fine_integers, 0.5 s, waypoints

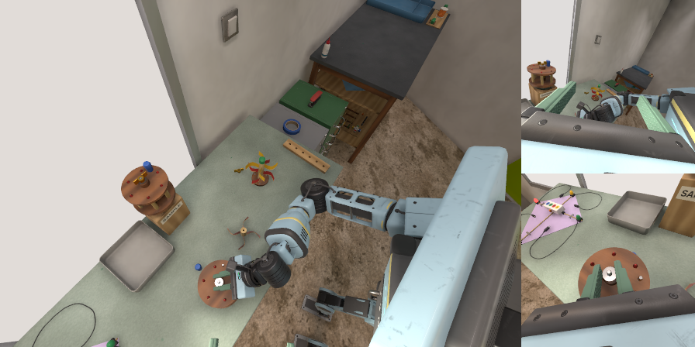R 535 27 959, 69 34 -64, 46 -89 2, 23. L 398 118 1297, 28 -95 -12, -95 -29 10, 110. Base. Camera 424 75 1757, 13 -50 -86, -94 -34 5
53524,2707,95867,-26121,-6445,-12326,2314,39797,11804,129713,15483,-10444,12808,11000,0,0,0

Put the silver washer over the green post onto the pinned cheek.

53497,2614,95472,-26183,-6459,-12190,3614,39859,11814,129685,15485,-10440,12804,11000,-2,0,0
